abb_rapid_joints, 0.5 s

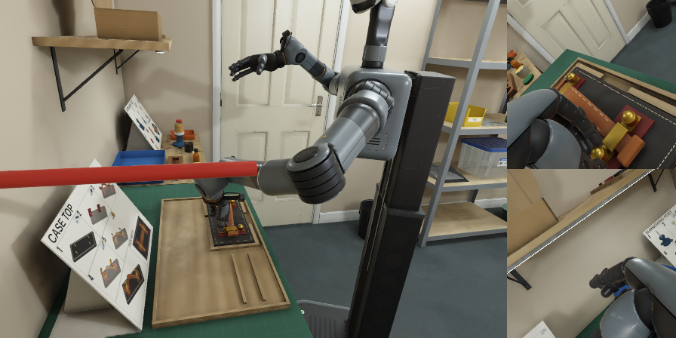R joints 9 81 21 136 -103 52 -75, 461 -118 1330, 35 85 -40, 91 -40 -5, 96, tips 17 -13 122, 29 106 123, 6 107 125, -18 107 121. L joints 30 70 -56 113 92 -47 -48, 456 189 876, -1 2 -100, -12 99 2, 14, tips 17 -31 124, 25 -63 125, 6 -62 125, -13 -41 64. Torso joints 752. Base. Camera 218 1036 1440, 15 -91 -38, -98 -19 5
T_ROB_R: MoveAbsJ [8.8,80.6,20.7,136.4,-103.3,52.4,-74.8], vmax, fine, tool0;
T_ROB_R: g_MoveTo 96.0;
T_ROB_R: Set_thumb [16.8,-12.7,121.9];
T_ROB_R: Set_index [29.1,105.9,123.5];
T_ROB_R: Set_middle [5.6,107.0,124.6];
T_ROB_R: Set_ring [-18.0,106.8,121.1];
T_ROB_L: MoveAbsJ [30.3,69.6,-55.9,112.9,92.0,-46.5,-48.0], vmax, fine, tool0;
T_ROB_L: g_MoveTo 14.4;
T_ROB_L: Set_thumb [16.9,-31.4,123.9];
T_ROB_L: Set_index [24.9,-62.8,124.8];
T_ROB_L: Set_middle [5.6,-62.0,124.8];
T_ROB_L: Set_ring [-13.2,-40.6,63.9];
Set_torso [752.4];
Set_base [0.0,0.0,0.0];

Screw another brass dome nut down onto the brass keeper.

T_ROB_R: MoveAbsJ [8.5,80.5,20.9,136.4,-103.4,52.4,-74.9], vmax, fine, tool0;
T_ROB_L: MoveAbsJ [6.2,63.7,-45.0,123.7,32.0,-43.3,23.7], vmax, fine, tool0;
T_ROB_L: g_MoveTo 14.2;
T_ROB_L: Set_thumb [17.0,-30.7,123.9];
T_ROB_L: Set_index [24.9,-62.0,124.8];
T_ROB_L: Set_middle [5.6,-61.5,124.8];
T_ROB_L: Set_ring [-13.3,-40.2,66.4];
Set_base [0.0,0.1,0.0];
